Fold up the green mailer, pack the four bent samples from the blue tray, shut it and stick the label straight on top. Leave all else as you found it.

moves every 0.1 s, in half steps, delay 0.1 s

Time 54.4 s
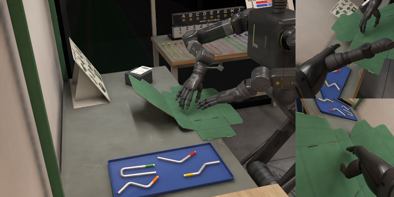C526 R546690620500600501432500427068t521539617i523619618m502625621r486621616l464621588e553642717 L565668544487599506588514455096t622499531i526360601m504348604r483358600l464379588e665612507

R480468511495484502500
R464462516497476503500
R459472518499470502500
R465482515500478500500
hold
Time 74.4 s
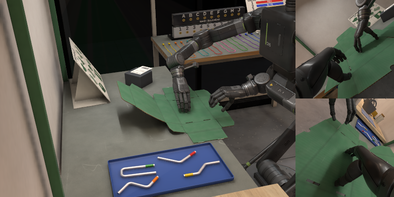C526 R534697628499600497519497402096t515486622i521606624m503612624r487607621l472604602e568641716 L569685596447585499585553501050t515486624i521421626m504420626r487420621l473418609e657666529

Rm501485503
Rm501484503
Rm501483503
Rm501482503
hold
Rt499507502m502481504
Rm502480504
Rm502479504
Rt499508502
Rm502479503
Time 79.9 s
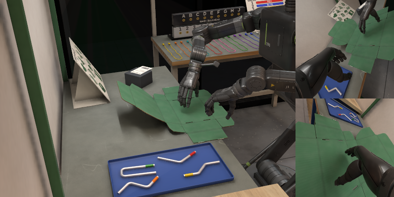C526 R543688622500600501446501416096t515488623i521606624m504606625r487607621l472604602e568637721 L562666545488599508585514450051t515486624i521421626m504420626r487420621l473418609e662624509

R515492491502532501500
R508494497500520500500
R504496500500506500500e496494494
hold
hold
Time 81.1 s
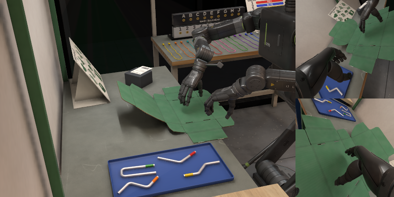C526 R543686620499600501432500427096t515488623i521606624m504606625r487607621l472604602e564638716 L561665544487599507585514450051t515486624i521421626m504420626r487420621l473418609e659624508

B535509501
B522505501
hold
hold
hold
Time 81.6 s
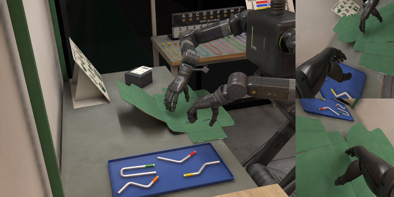C526 R528687611500600502432502427096t515488623i521606624m504606625r487607621l472604602e550638709 L545667536489599508586514450051t515486624i521421626m504420626r487420621l473418609e647623501

hold
hold
hold
hold
hold
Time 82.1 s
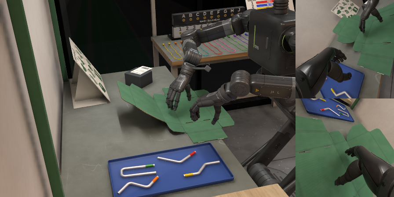C526 R529687612500600502432501427096t515488623i521606624m504606625r487607621l472604602e551638709 L546667537488599508586514450051t515486624i521421626m504420626r487420621l473418609e647624502

hold
hold
hold
Lt509510500i500491500m500491500r500491500l501500501
Lt512512502i499494501m500486501r501487500l501489497
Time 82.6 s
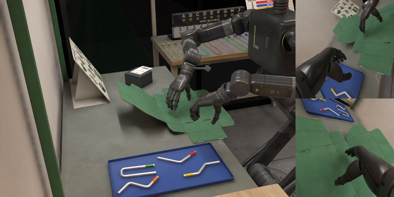C526 R529687612500600502432501427096t515488623i521606624m504606625r487607621l472604602e551638709 L547666537488599507586514450051t515486624i521421626m504420626r487420621l473418609e647624502

Lt511518500i500486499m501486501r500487500l500488497
Lt510522496i502486499m501486500r499487499l498489497
Lt511525492i502486498m501486499r498487498l496489496
Lt511521491i502487497m500486498r498487497l496491496
Lt512515491i501487496m500486497r499487496
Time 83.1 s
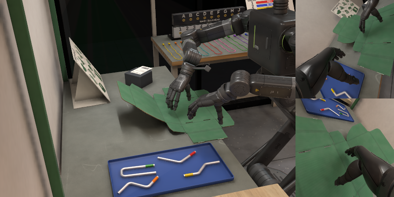C526 R529687612500600502432501427096t515488623i521606624m504606625r487607621l472604602e551638709 L547666537488599507586514450096t533514622i522401625m505399626r486400621l471403606e647624502

Lt514511491i501487495m500486496r499487496l498495497
Lt514509490i501487494m500486495r499487495l499494496
Lt514506491i501487494m500486495r499487494l499494496
Lt512503493i501488493m500487494r499488493l498494495
Lt510501495i501491494m500487493r499489493l498494495
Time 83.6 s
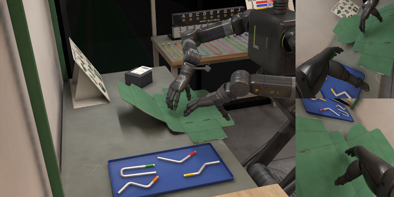C526 R529687612500600502432501427096t515488623i521606624m504606625r487607621l472604602e551638709 L547666537488599507586514450096t555530608i524379617m505376620r484379614l468392600e647624502

Lt512500493m500488493r499492495l498494495
Rt502510501i501509496m500510498r499509497l498504497 Lt513500492r500495497l497492493
Rt503522502i501508496m500514496r499513495l497504498 Lt513500491i501495496m500494496r500496498l498493493
Rt504531503i501509496m500514496r499512495l496504498 Lt511499492m500495497r500497498
Rt504529500i501508496m500511496l497504498 Lt511499491i501495496m500496497r500497498
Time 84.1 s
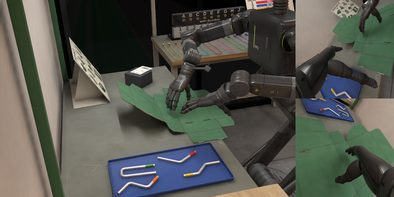C526 R529687612500600502432501427096t517499624i522612621m504615624r486615619l471606601e551638709 L547666537488599507586514450096t575528599i525373613m505359611r484366606l464381590e647624502

Rm500508497l498504497 Lt511498491i500495496m500496498r500497498
Rm500506498l498504497 Lt510497492i500495496m500497498r500497498
Rt500503500m500504499l498504497 Lt510497491i500495496m500497498r500497498
Rm500504499l498503497 Lt510497490i501495496m500496497r500497498
Rm500503499l499504497 Lt510496490i501496496
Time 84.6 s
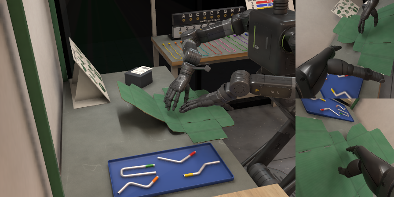C526 R529687612500600502432501427081t521527625i522618619m504628619r486621616l466613597e551638709 L547666537488599507586514450096t592524586i525367608m505353607r483360602l464379588e647624502

Lt509497488i501496495m500497497
Rm500501500 Lt508498487i500496496
Rl499503497 Lt508499486i500496496
Rl499503497 Lt506497489i500496495
Rl499503497 Lt505498489i500496495
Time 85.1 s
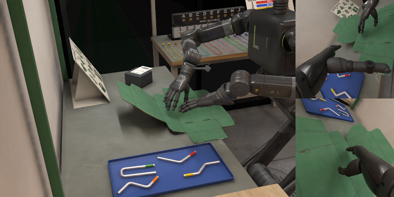C526 R529687612500600502432501427082t520528625i522618619m504632618r486621616l466615594e551638709 L547666537488599507586514450096t608515569i526363605m505348603r483358601l464379588e647624502

R524498505500506500500t500501499l499503497 L503518499500506500500t504500488
R566502510501518498500l499503497 L504556491501520503500t504498491i501496495
R601506515499528497500t500501499l499503497 L495584487501528503500t504496492
R614506515499532497500t500501500l499503496 L480586486501530503500t504496490i501496495
R603516514501530498500l499503496e510536474 L453572492503526503500t504495487i500496495
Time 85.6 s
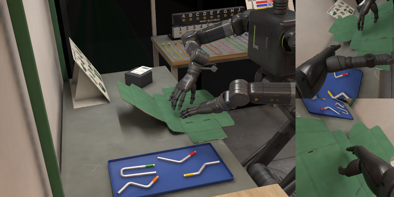C526 R539687614501600502425502434081t520529624i522618619m504632618r486621616l465618592e552641709 L547676535488599509580515441096t616509554i526362603m505348603r483358601l464379588e646627502

R578534512501524498500l499503496 L426554495503522503500t504495486
R549546509501514498500 L407544497503520503500t503495487i500496495
R523544506501506498500 L400540498501520503500t502497489
R507530503 L404538498500518504500i501496495
L411534497500516504500t500501496
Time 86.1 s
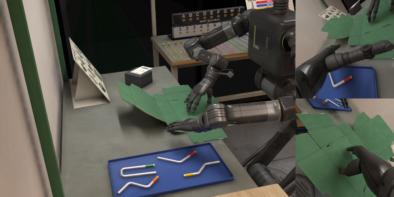C526 R556695616502600501415503448081t520529624i522618619m504632618r486621616l464619590e555650705 L529690533488598515566519427096t622498535i526360601m505348603r483358601l464379588e624640511

Rt500498500l499503496 L427528497500514504500
L454516499
L482506501
Rt500498500m501499501
Rl498503496 L504498500500500500500
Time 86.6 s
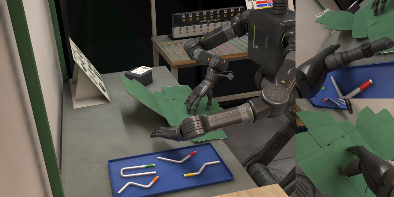C526 R556696616502600501415503448081t520529624i522618619m504632618r486621616l464620589e556651705 L514697533488598517558521421096t622498532i526359600m505348603r483358601l464379588e604643523

Rm501499500
R501504503
hold
hold
L501496503
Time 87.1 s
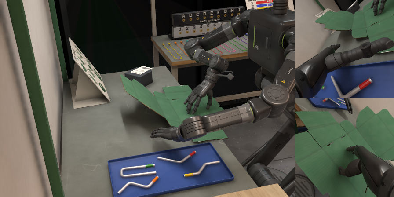C526 R556697616502600501415503448082t520528623i523618619m504631618r486621616l463621589e556651705 L514697533488598517558521421096t622498532i526359600m505348603r483358601l464379588e604643523

R501510503
R501516503
R503520503
R503524503m500501501
R500526504
Ri501505497m501499502
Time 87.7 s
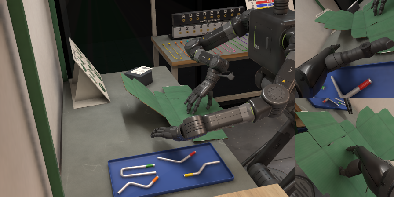C526 R557697616501600500415501448082t519528623i522619618m504632618r486621616l463621589e556652705 L514696533488598517558521421096t622498532i526359600m505348603r483358601l464379588e604643523

R498526504m502498502
Ri500501499m502496502
Rm503496502
hold
hold
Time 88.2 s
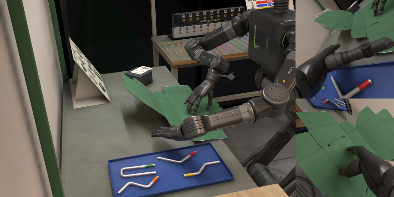C526 R557697615500600500415500448082t519528623i523618618m503632618r486621616l463621588e556652705 L514696533487598517558521421096t622498532i526359600m505348603r483358601l464379588e604643523

R500528504 L492500527e501498498
L486500555
L481498575
L482498573i500497497
L487486571
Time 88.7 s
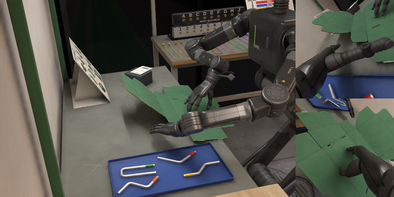C526 R556697615500600500415500448082t519528623i523617619m504632618r486621616l463621588e556652705 L513696541488598517558521421096t622498532i526359600m505348603r483358601l464379588e604644524

L496474566502500501500i500499498
L503462565i500501501e511490485
L508458565502502501500i500503503e509486484
L509452566i500504504e506484487
L512448565502504501500i499504504e502484490
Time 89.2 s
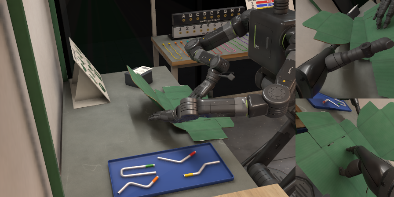C526 R557697615500600500415500448082t519528623i523617619m504632618r486621616l463621588e556652705 L512690558487598517558522421096t622498532i526358599m505348603r483358601l464379588e605643522

L521436556500506500500i499503503
L535428543497510497500i499500500
L550426530495512496500i500498498
L559428520495514496500
L570442515495512496500i501498498
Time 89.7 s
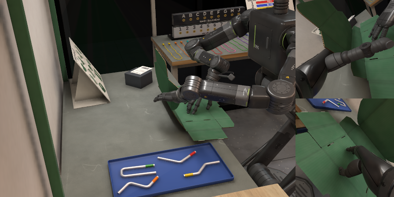C526 R556697615500600499415499448082t519528623i523617619m504632618r486621616l463621588e556652705 L520674571489598517553520418096t622498532i525361602m505348603r483358601l464379588e608637518

L579454514495508496500
L587474516495504496500i502498498e557476462
L591486517497502497500
L593500518497502497500i502499499
L591510517497500497500i502500500
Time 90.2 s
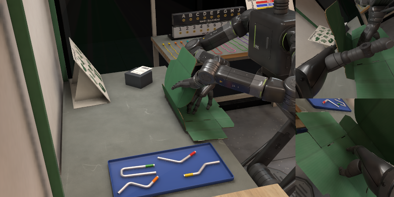C526 R557697615499600499415499448082t519528623i523617619m504632618r486621616l463621588e556652705 L540664574492599513549515414096t622498532i526359599m505348603r483358601l464379588e619631510

L585520517495500496500i502501502
L576526517i502503503
L562528518497502497500
L550528516497502497500i502496495
L531520510i504496495
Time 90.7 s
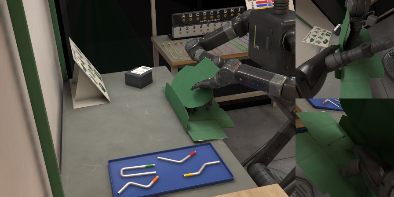C526 R557697615499600499415499448082t519528623i523617619m504633618r486621616l463622588e556652705 L560668579494599510550512414096t622498532i525360602m505348603r483358601l464379588e633629505

Li509496496
Li510497496
Li511497495
L498506504i510502502
Li509509511
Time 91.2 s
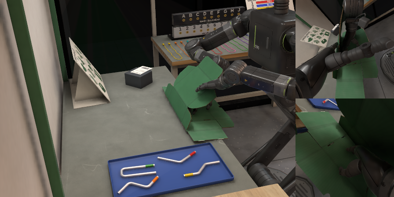C526 R557697615500600500415500448082t518528623i522617619m504633618r486621616l463622587e556652705 L564670579495599510551511415096t622498532i524352590m505348603r483358601l464379588e636629504

L495502491i509510511
L488496455i509510511
L479492416i508510511
L473488391i504510510
L469484389i497510510e520480494
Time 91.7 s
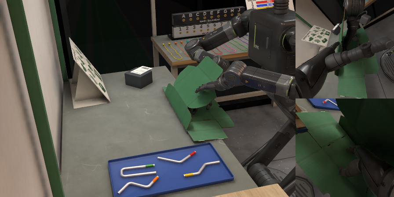C526 R557697616500600500415500448082t519528623i523617619m504633618r486621616l463622587e556652705 L563669572495599510550511414096t622498532i532355595m505348603r483358601l464379588e639628503

L466480392497498501500i491509509e513480495
L462478397497492501500i490504505
L459478398498488499500i490501502
L459476407498484499500i496494495
L471482425500480500500i502494494
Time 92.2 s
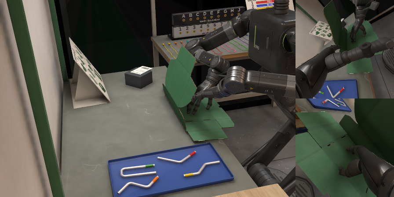C526 R557697615500600500415500448082t519528623i523617619m504633618r486621616l463622587e556652705 L556664546494599509553511416096t622498532i522366607m505348603r483358601l464379588e642624502

L486490449500474500500i505496496
L508504486500470500500i505496496
L526514514499466502500
L537520530501462503500i502496495
L539520531501462503500i501498498
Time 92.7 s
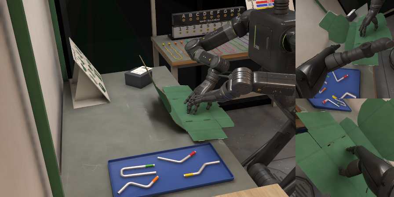C526 R557697615500600500415500448082t519528623i523617619m504633618r486621616l463622587e556652705 L555663537492599508570511430096t622498532i526359601m505348603r483358601l464379588e648621501

L536518532504462502500i500498498
L531516528504468502500
L518508519502480501500i500499499
hold
hold
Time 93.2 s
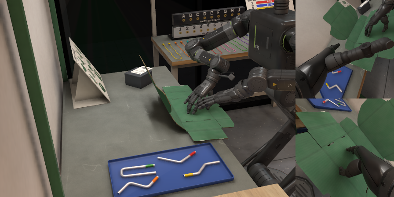C526 R557697615500600500415500448082t519528623i523617619m504633618r486621616l463622587e556652705 L563667543488599506587514452096t622498532i526357598m505348603r483358601l464379588e661616501

L496502500
R496500500500500500500
R492488503502496496500
R484472506502490495500i500504498m499499500
R471466515502480496500m498502498
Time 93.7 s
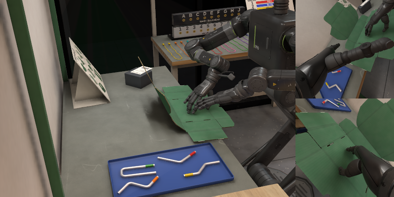C526 R556696615500600500415500448082t519527624i522617619m506630620r486621616l463622587e556652705 L563667543488599506587513453096t622498532i526357598m505348603r483358601l464379588e661616501

R455468521500470500500i500502499
R459480518500474500500
R475490511498486499500
hold
hold
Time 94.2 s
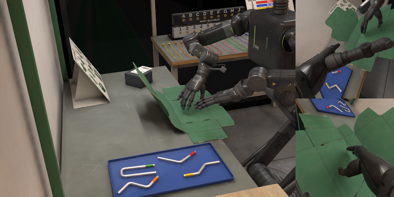C526 R548690619502600501425502434084t520527624i523620618m504632618r486621616l463622587e554644713 L563667543488599506587513452096t622498532i526357598m505348603r483358601l464379588e661616501

hold
R481478509498486504500
R461460517496472505500 L500498504
R443458523496464505500
R445472523497464503500
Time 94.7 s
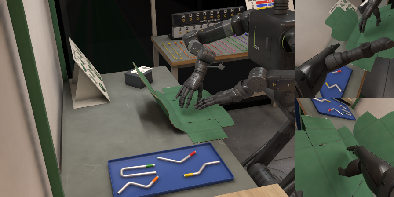C526 R545687620500600500431500427084t520527624i523620618m504632618r486621616l463622587e554641717 L563667543488599506587513453096t622498532i526357598m505348603r483358601l464379588e661616501

R462484516499476502500
R483492508
hold
hold
hold
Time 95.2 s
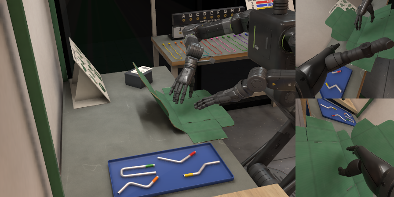C526 R537683622499600499445498417084t520527624i523620618m504632618r486621616l463622587e554636723 L563667543488599506587513452096t622498532i526357598m505348603r483358601l464379588e661616501

R501500503 B496499500
B484497500
L503496503 B470495499
B461494499
B462494499
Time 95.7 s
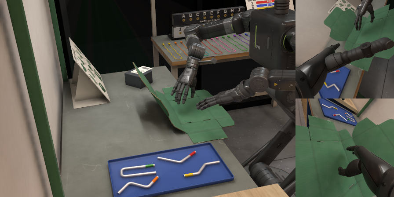C526 R542684624500600499445499417084t520527624i523620618m504632618r486621616l463622587e560636725 L567668545489599507587513452096t622498532i526357598m505348603r483358601l464379588e667615504

B473496500
B488498500
hold
hold
hold
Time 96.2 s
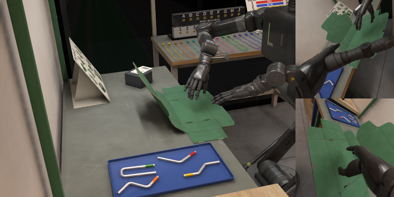C526 R554683630499600499444498417084t520527624i523620618m504632618r486621616l463622587e571636729 L580667550488599506587514452096t622498532i526357598m505348603r483358601l464379588e677616508

hold
hold
hold
hold
hold
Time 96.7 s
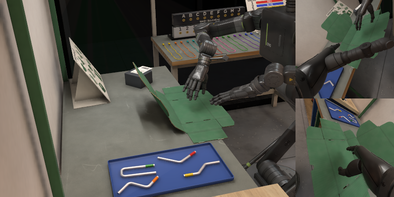C526 R554683629499600499444498417084t520527624i523620618m504632618r486621616l463622587e571636730 L580667550488599506587514452096t622498532i526357598m505348603r483358601l464379588e677615508

hold
hold
Rt495470501i499481508m500473508r501480505l506487512
Rt495464500i499487506m500478507r501486505l509484515
Rt496469498i499491504r501491504l507488510
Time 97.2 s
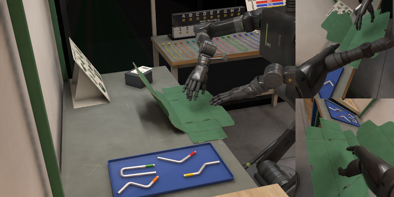C526 R554683629499600499444498417085t519520625i522615620m504625621r486616618l464619591e571636729 L579667550488599506587513452096t622498532i526357598m505348603r483358601l464379588e677616508

Rt499485497m500495500l503494504
Rl501497502
hold
hold
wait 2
Lt494509523i497518516m499532520r504533520l506512511
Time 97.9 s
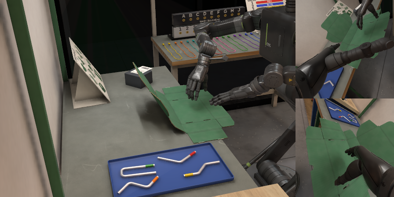C526 R554683629499600499444498417096t515488623i521606624m504607625r487607622l472604602e571636729 L579667550488599506587513452096t622498532i526357598m505348603r483358601l464379588e677616508

Lt476518553i495535525m499539522l508516514
Lt449519570r503525513
Lt422510562m500515505r501509503
Lt418499537i499507503m500510501
Ll501501501
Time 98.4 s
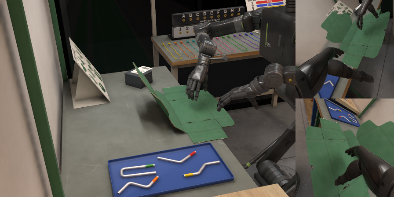C526 R554683629499600499444498417096t515488623i521606624m504607625r487607622l472604602e571636729 L579667550488599506587513452096t556519615i521392623m504388625r487392621l471395602e677616508

hold
Lt492498500l501500500
Lt497499500
Lt499500500
hold
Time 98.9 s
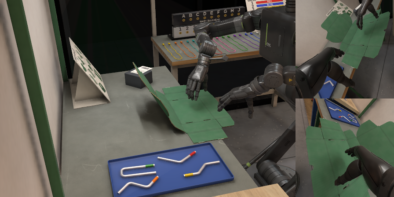C526 R554683629499600499444498417096t515488623i521606624m504607625r487607622l472604602e571636729 L579667550488599506587513452096t515512623i521394624m504394625r487393621l472398603e677616508

hold
R488504501500484500500 L489514524501488507500t500491501i500507501m500504500r500504500l500503502
R475508502500470500500 L478528543504474515500t500485501i500513501m500510500r500510500l500508504
R466508502500462500500 L472536557506468520500t500484501i500515501m500513500r500513500l500510505
R467508500500462500500 L472534557506470520500t500486500i500512500m500513500r500513500l500510504
R470508499498462499500 L471534559506470520500t500487500i500512500m500512500r500513500l500510502
